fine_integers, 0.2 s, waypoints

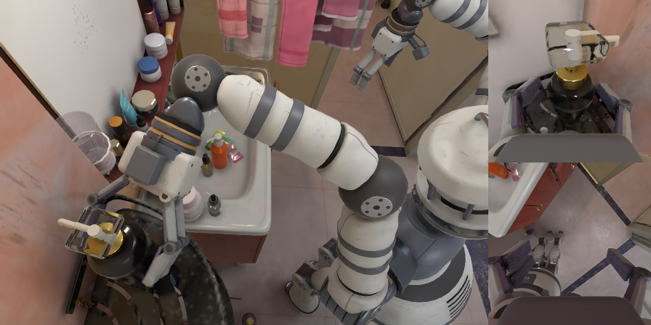R 345 -220 327, 0 0 -100, 0 -100 0, 120. L 277 490 511, -34 81 -48, 92 39 1, 96. Camera 127 434 897, 35 -33 -88, -64 -77 4
34456,-21991,32680,31412,0,-4,11998,27671,48970,51091,-11864,-17957,-7118,9604

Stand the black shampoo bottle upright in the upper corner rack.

34452,-22018,32702,31415,0,4,12000,28639,46954,51691,-11841,-17835,-7092,9601
